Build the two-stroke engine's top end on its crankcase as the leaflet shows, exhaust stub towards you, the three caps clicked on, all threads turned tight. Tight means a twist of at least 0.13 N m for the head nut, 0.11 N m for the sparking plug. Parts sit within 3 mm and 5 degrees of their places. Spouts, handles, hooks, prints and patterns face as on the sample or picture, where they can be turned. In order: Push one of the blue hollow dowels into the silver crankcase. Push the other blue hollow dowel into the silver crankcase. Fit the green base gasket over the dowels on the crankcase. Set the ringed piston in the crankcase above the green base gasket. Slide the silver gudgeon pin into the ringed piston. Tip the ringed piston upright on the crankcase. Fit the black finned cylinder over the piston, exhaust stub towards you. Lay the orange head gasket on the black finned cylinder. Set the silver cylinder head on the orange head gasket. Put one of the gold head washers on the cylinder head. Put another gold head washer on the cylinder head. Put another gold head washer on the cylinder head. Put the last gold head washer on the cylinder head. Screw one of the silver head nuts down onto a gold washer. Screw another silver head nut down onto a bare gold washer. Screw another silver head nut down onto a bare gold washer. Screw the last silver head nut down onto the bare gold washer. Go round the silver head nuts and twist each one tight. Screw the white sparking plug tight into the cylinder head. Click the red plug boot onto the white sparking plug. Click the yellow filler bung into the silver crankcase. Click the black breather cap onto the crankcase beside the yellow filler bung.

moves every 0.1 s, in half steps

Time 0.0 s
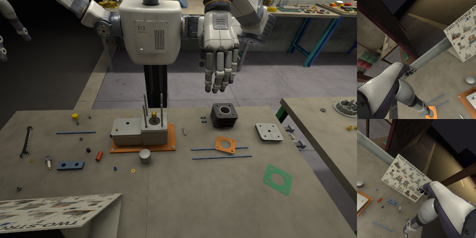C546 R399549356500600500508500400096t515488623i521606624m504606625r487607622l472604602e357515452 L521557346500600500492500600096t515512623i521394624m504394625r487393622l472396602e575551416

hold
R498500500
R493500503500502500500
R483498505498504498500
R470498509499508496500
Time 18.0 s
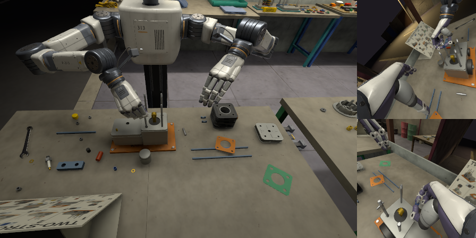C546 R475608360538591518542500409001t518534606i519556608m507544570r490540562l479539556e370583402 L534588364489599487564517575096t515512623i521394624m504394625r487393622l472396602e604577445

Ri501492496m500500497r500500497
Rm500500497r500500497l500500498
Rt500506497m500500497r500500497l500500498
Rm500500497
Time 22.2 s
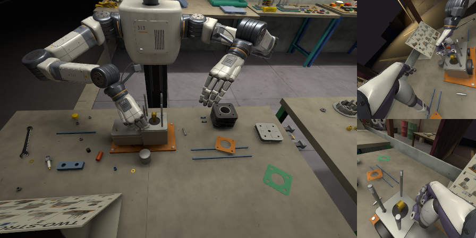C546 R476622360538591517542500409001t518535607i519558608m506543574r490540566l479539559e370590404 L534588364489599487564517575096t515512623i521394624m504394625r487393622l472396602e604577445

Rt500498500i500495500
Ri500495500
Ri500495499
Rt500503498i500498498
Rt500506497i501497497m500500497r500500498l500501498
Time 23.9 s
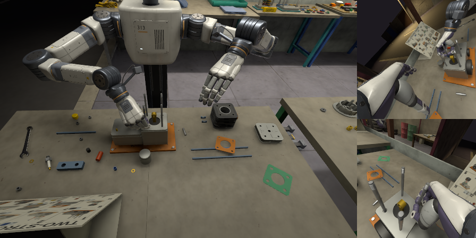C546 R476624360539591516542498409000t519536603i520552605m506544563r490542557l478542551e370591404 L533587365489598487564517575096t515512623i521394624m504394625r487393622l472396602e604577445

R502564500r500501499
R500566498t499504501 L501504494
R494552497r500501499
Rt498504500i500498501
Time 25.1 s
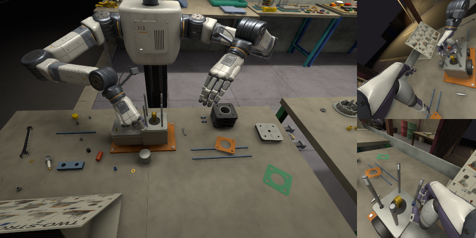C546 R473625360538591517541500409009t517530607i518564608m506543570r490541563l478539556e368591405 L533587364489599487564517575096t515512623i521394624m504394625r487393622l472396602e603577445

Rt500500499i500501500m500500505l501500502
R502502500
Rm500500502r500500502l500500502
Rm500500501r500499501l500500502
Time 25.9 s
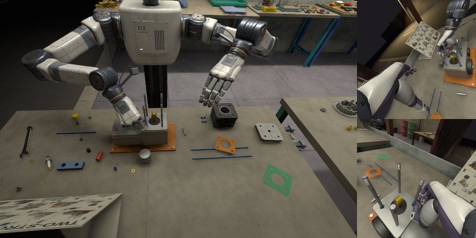C546 R473625360538591517541500409003t518534604i518561606m506543573r490540565l479539559e368591405 L534588364489599487564517575096t515512623i521394624m504394625r487393622l472396602e604577445

R504498499t500499501i500499501m500500501r500500501l500500501
R514496499t501503499i501495498m500500498r500500499l500500499
R516496499t499495502i499504502m500500502r500500502l500500501
Rt499496502
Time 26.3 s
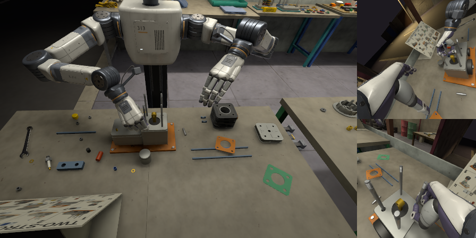C546 R475624360538591517541500409003t518534605i518559606m506543573r490540565l479539559e369591404 L534588364489599487564517575096t515512623i521394624m504394625r487393622l472396602e604577445

R502498498t500496502m500500502
hold
hold
Rt500505500i501496500
hold
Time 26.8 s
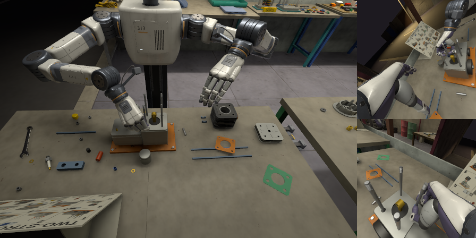C546 R475624360538591517541500409006t518531607i518562607m506544574r490540566l478539559e370591404 L534588364489599487564517575096t515512623i521394624m504394625r487393622l472396602e604577445

Ri501495500
Rt500498499i500495500
Ri500495500
Rt500498500i500495500
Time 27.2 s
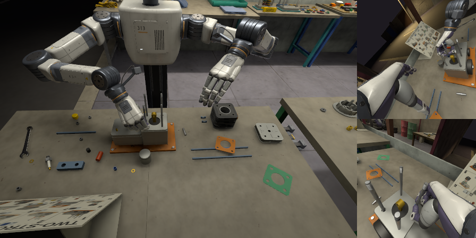C546 R475624360538591517541500409001t517533606i519555608m506543574r490540566l478539559e370591404 L534588364489599487564517575096t515512623i521394624m504394625r487393622l472396602e604577445

Rt500501500i500499500
Rt500504499i500498499m500500498r500500499l501500499
Rt501507497i501496497m500500497r500500497l501500497
Ri501495497m500500497
Rt501507498i501494497m500500497r500500497l501500497
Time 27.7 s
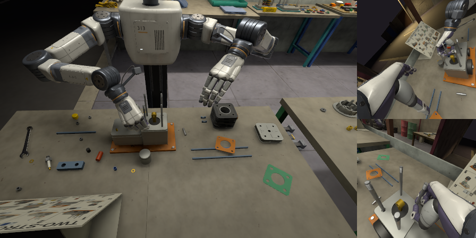C546 R475624360538591517541500409000t518535606i519553607m506544572r490540564l479539557e370591404 L534588364489599487564517575096t515512623i521394624m504394625r487393622l472396602e604577445

Rm500500497r500500497
Rt500506497m500500497r500500497l500500498
Rm500500497r500500497l500500498
Rm500500497r500500497l500500498
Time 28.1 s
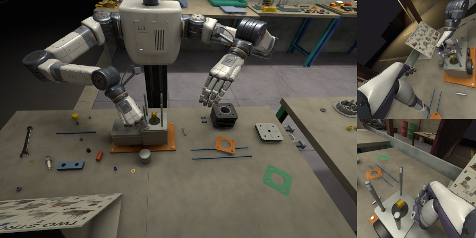C546 R475624360538591517541500409000t517535606i519553608m507544568r490540560l479539554e370591404 L534588364489599487564517575096t515512623i521394624m504394625r487393622l472396602e604577445

R502506500
R502516500m500500497r500501498l500501498
R504524503e502504500
R504534503
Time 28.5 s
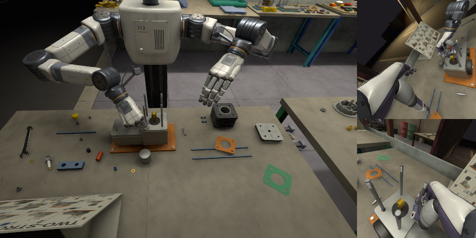C546 R476625360539591517541499409000t518535605i519553607m507544564r491541558l479540552e369591404 L533587364489599487564517575096t515512623i521394624m504394625r487393622l472396602e604577445

R504546501t500505499m500501499r499501499l500501499
R504558501
R502562500
Rt499506499m500501499r500502499l500501500
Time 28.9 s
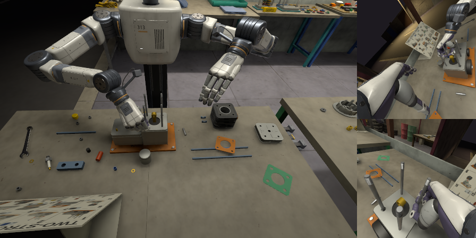C546 R476627360540590515542497409000t521536603i519553604m507545563r490541557l478541551e369592405 L534587365489598487564517575096t515512623i521394624m504394625r487393622l472396602e604577445

hold
hold
R498528500t498502501i500497501
R494506499t499500500i500500501r500499500
R488496500t500497501i500502500
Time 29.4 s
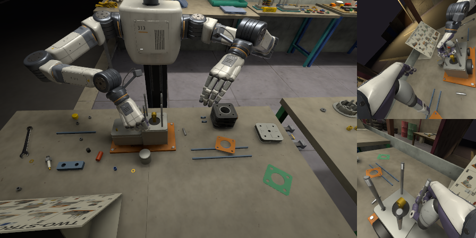C546 R476627360538591517542500409000t521535604i519554605m507545562r490542556l478542551e370592404 L534588364489599487564517575096t515512623i521394624m504394625r487393622l472396602e604577445

R480488500t500496501i499504500
R482488501t499494500i499508500m500499503r500499502l500499502
Rt498497501i498509502m500499506r500497503l500499503
Ri499506502r500499506l501498505
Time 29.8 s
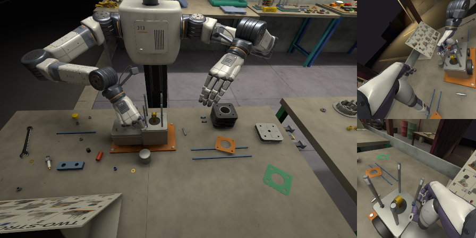C546 R473625360538591517541500409009t519530605i518563606m507544567r490540559l478541553e368591405 L533587364489599487564517575096t515512623i521394624m504394625r487393622l472396602e604577445

Rt498500502m500500506l501499503
Ri500501501m500500505r500499503l500500502
Rt499499501m500499505r500500502l500500502
R502504500t500501500i500499500r500500503l501499503
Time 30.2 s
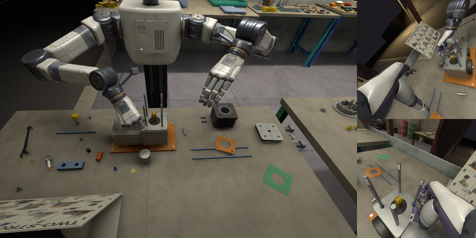C546 R473625360538591517541500409009t518530606i518564607m507544573r490540563l478540557e368591405 L534588364489599487564517575096t515512623i521394624m504394625r487393622l472396602e604577445

R506512499t500505499i500496499m499500500r500501501l501499501
R509518498t500502500i500499500m499500500r500500502l500499502
R509520498t500504499i500496499m500500498r500500499l500500499
R506516499t500498501i500501501m500500501r500500501l500500501
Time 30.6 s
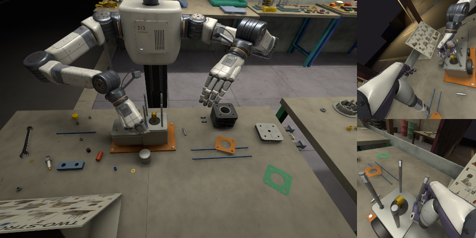C546 R475629360538591518542500409004t518533606i518561607m506543572r490540565l479539558e369592405 L534588364489599487564517575096t515512623i521394624m504394625r487393622l472396602e604577445

R504510499
Rt500497501
R502502500
hold
Ri500495500
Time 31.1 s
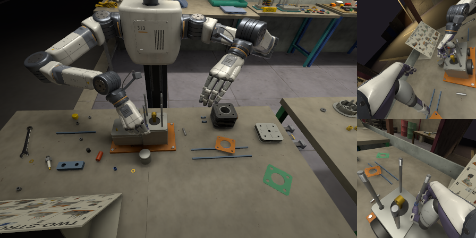C546 R475629359538591517541500409007t518531606i518563608m506543574r490540566l479539559e369593405 L534588364489599487564517575096t515512623i521394624m504394625r487393622l472396602e604577445

hold
Ri501495500
Ri501495500
Ri501495500
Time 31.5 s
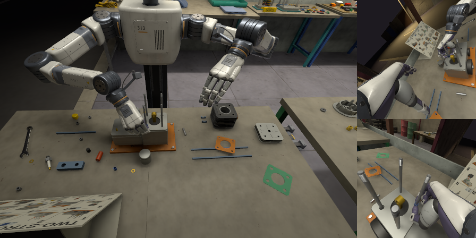C546 R475629359538591517541500409004t518531606i519557608m506543574r490540566l479539559e369593405 L534588364489599487564517575096t515512623i521394624m504394625r487393622l472396602e604577445

Ri500495500
Rt500501500i500499500
Rt501508497i501494496m500500499r500500499l500500499
Rt501515493i502488491m500500497r500500497l501500497
Rt502518490i504483487
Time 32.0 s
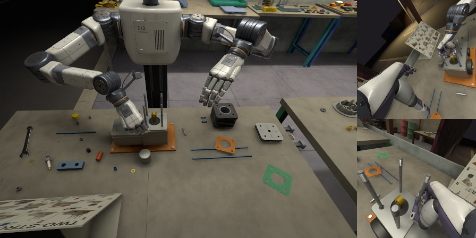C546 R475629359538591517541500409001t518533606i520555608m506544573r490540564l479539558e369593405 L534588364489599487564517575096t515512623i521394624m504394625r487393622l472396602e604577445

Rm500500497r500500497l501501497
Rt502518490i503481487m500500497r500500497
Rm500500497r500500497l500500498
Rm500500497r500500497l500500498
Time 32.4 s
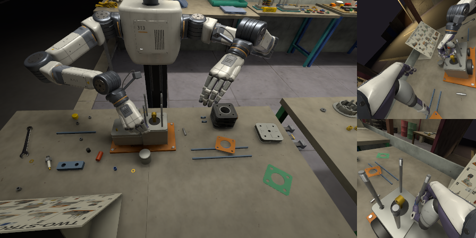C546 R475629360538591517541500409000t518534606i519555609m506544568r490540560l479540554e369593405 L534588364489599487564517575096t515512623i521394624m504394625r487393622l472396602e604577445

hold
R500500500i504481486m500500497r500501497l500501498
R500494500
R502488500m500500497l500501498
R502482500t502516490i504482487m500501498r499501499
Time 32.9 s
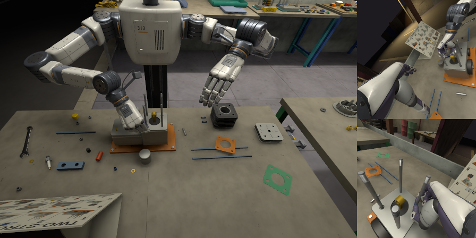C546 R475629360538591518541500409000t518534607i519555609m506544565r491541557l479541552e369593405 L534588364489599487564517575096t515512623i521394624m504394625r487393622l472396602e604577445

R502480500t502518489i504481485l500501499
R502484500t503518488m500501499r499502499
hold
hold
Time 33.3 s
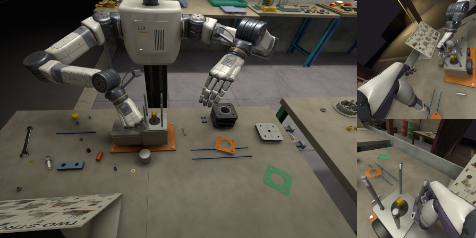C546 R475627360538591518541500409001t517534607i519554609m506545563r490542556l478542551e369592405 L534588364489599487564517575096t515512623i521394624m504394625r487393622l472396602e604577445

hold
Rt501510495i502489493
Rt500499500i500499500
Rt500498500i500502500
Rt501495501i500504500
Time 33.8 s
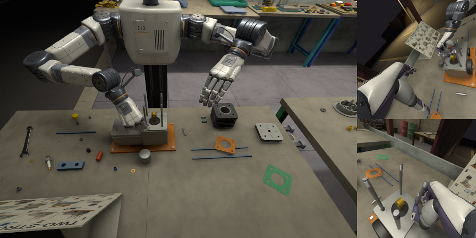C546 R475626360538591517542500409004t517532608i519556610m506545563r490543556l478542551e369592404 L534588364489599487564517575096t515512623i521394624m504394625r487393622l472396602e604577445

Rt501495500i499509498m500499503r500499502l500499501
Rt501497499i499507499m500499507r501497503l501497503
Rt500502499i499503499m500498507r500498506l500499504
Rt500504499m500500506r500499504l500499503
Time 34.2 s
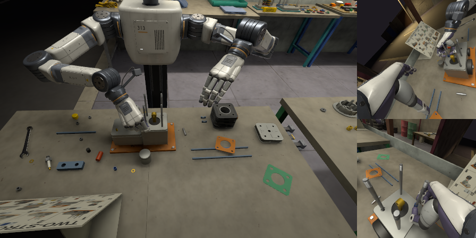C546 R475626360538591517541500409008t517529607i518563608m506543570r490540561l478540554e370592404 L534588364489599487564517575096t515512623i521394624m504394625r487393622l472396602e604577445

R500496500m500500505l500501504
R500490500m500500502r500500502e498488498
R502488500m500500502r500500502l501500502
Rr500500502l500500501
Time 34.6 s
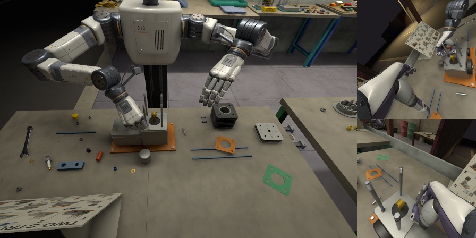C546 R476624360538591517542500409006t517532606i518563608m506543573r490540563l478540558e369590404 L534588364489599487564517575096t515512623i521394624m504394625r487393622l472396602e604577445

Rr500500502
Rr500500502l500499501
Rr500500502
Rt500504500i501494500l501499501
hold
Rt500504500i501494500
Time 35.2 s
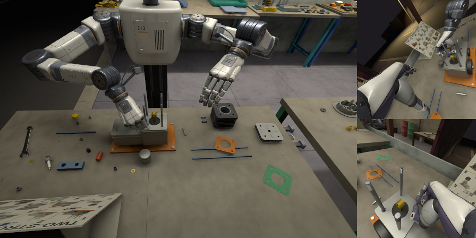C546 R476624360538591517541500409003t517534607i518560608m506543574r490540566l478539559e370590404 L534588364489599487564517575096t515512623i521394624m504394625r487393622l472396602e604577445

Rt500498500i500494500
Ri500494499
Rt500499499i500499499
R500500500t501504498i501497498m500500499r500500499l500500499
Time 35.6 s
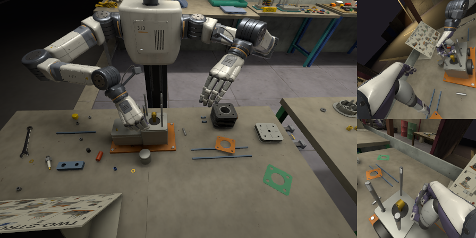C546 R476624360538591517541500409001t517533606i519554608m506543574r490540566l479539559e370590404 L534588364489599487564517575096t515512623i521394624m504394625r487393622l472396602e604577445

Rt501506498i501497498m500500497r500500497l501500497
hold
Rm500500497r500500497l501500497
Ri500497498m500500497r500500497
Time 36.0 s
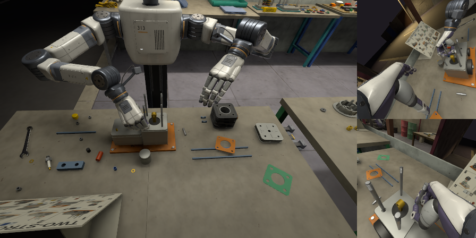C546 R476624360538591517541500409000t518535606i519553608m506543570r490540562l479539556e369590404 L534588364489599487564517575096t515512623i521394624m504394625r487393622l472396602e604577445

Rm500500497r500500497l500500498
Ri500496498m500500497r500500497l500501498
R500506500i501496498m500500497r500501498
R500514500r500501498l500501498
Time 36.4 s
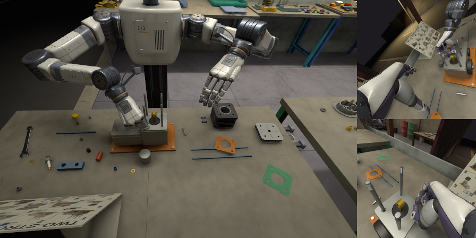C546 R476624360538591517541500409000t518535606i519553607m506543566r490540559l479540553e369590404 L534588364489599487564517575096t515512623i521394624m504394625r487393622l472396602e604577445

R500526500t500504498i501496498m500501498
R502536498t500505499i501495498m500501498r500501498
R502546498l500501499
R502560498t499506499i500494498m500501498
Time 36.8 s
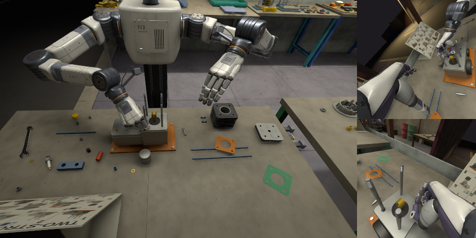C546 R476625360539591516541498409000t520535604i520553606m506544564r490541557l478541552e369591404 L533587365489598487564517575096t515512623i521394624m504394625r487393622l472396602e604577445

R502564498r499501499l500501499
R500556498
hold
R496542499r500501499
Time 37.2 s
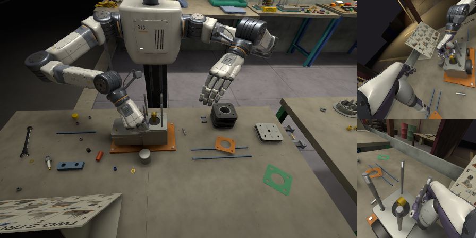C546 R476628360539591516542498409000t522536603i520552604m506545563r490542556l478542551e370593405 L534587365489598487564517575096t515512623i521394624m504394625r487393622l472396602e604577445

hold
R496530499t498502500i500498500
R494508499t500500501i500499500r500499500
R490492500t500497500i500502500
R482482501t500495500i500504500
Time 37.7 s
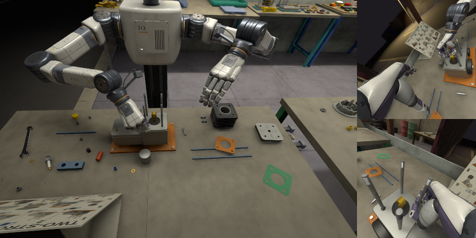C546 R476628360538591517542500409000t522536604i519553605m506545563r490542556l478542551e370592404 L534588364489599487564517575096t515512623i521394624m504394625r487393622l472396602e604578445

R482480501t499493501i499508500m500500502r500499502l500499501
R489488502t497496502i498510502m500499506r500499504l501497503
Rt497499502r500501505l500499504
Rt497501501i499503502m500500506r500500506l500499503
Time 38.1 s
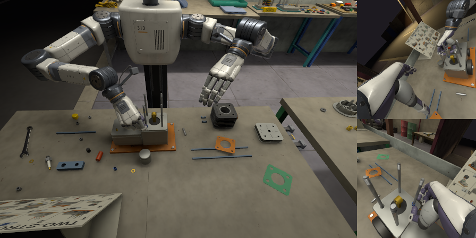C546 R473625360538591517541500409010t519529606i518564606m506544568r490541560l478540554e368591405 L534587364489599487564517575096t515512623i521394624m504394625r487393622l472396602e604577445

Rm500500506
Rt499500500i500500501r500499503l500500502
R498500500r500500502l501500502
R487494494m500500501r500500502
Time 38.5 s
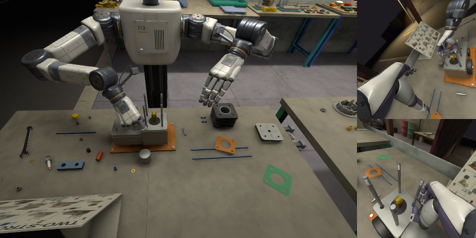C546 R473625360538591517542500409010t518530606i518565608m506544573r490540565l478540557e368591405 L534588364489599487564517575096t515512623i521394624m504394625r487393622l472396602e604577445

R474486487l500500502
R468482486l500500502
R468484488e480482510
R481490492
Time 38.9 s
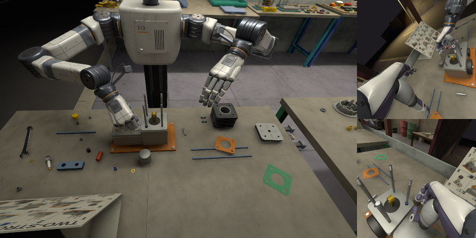C546 R467622357538591517542500409010t518530606i518565608m506544574r490540566l478539559e364588407 L534588364489599487564517575096t515512623i521394624m504394625r487393622l472396602e604577445

hold
hold
hold
R500500500
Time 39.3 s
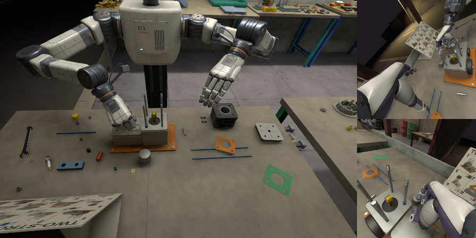C546 R466621357538591517541500409010t518530606i518565608m506544574r490540566l478539559e363588408 L534588364489599487564517575096t515512623i521394624m504394625r487393622l472396602e604577445

R500494500e500494500 L500494500e502488502
R500480500e500482500 L500480500e502476502
R500466500e500468500 L500466500e500466500
R500454500e500460500 L500454500e498462498
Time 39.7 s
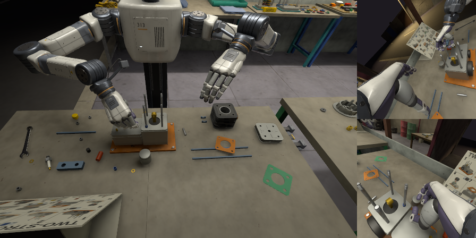C546 R466616357538591517541500409010t518530606i518565608m506544574r490540566l478539559e363584408 L534582364489599487564517575096t515512623i521394624m504394625r487393622l472396602e604573445

R500448500e500454500 L500448500e498456498
R500450500e500452500 L500450500e500454500
R500452500e500452500 L500452500e500452500
R500456500e500454500 L500456500e502454502
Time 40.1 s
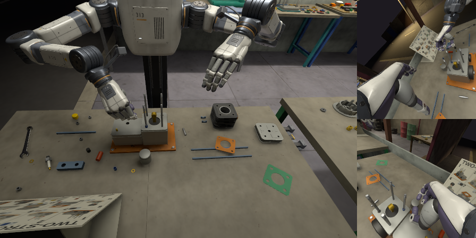C546 R466606357538591517541500409010t518530606i518565608m506544574r490540566l478539559e364574407 L534573364489599487564517575096t515512623i521394624m504394625r487393622l472396602e603563445

R500460500e500458500 L500460500e502456502
R500460500e500460500 L500460500e500458502
R500456500e500458500 L500458500e500458500
R500456500e500456500 L500458500e500458500
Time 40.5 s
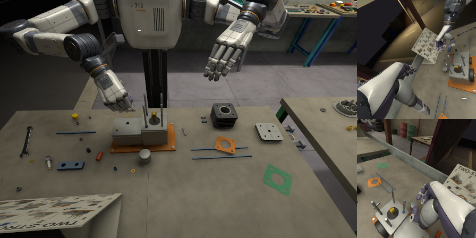C546 R466596357538591517541500409010t518530606i518565608m506544574r490540566l478539559e364565408 L534563364489599487564517575096t515512623i521394624m504394625r487393622l472396602e603554445

R500458500e500456500 L500458500e500458500
R500458500e500456500 L500456500e500458500
R500464500e500460502 L500462500e502458502
R500474500e500466502 L500472500e503462505
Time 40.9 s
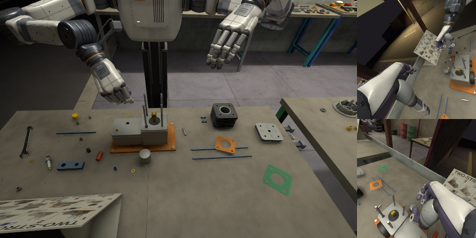C546 R466588357538591518541500409010t518530606i518565608m506544574r490540566l478539559e364556408 L534554364489599487564517575096t515512623i521394624m504394625r487393622l472396602e603545445

R500488500e498480502
hold
hold
hold
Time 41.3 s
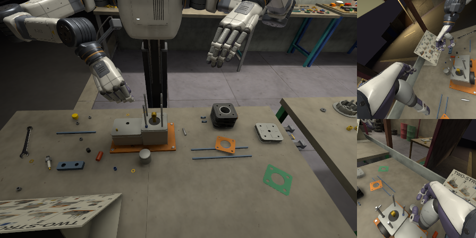C546 R466587357538591517541500409010t518530606i518565608m506544574r490540566l478539559e363553408 L534554364489599487564517575096t515512623i521394624m504394625r487393622l472396602e604543445

hold
hold
B500495500
B500486500
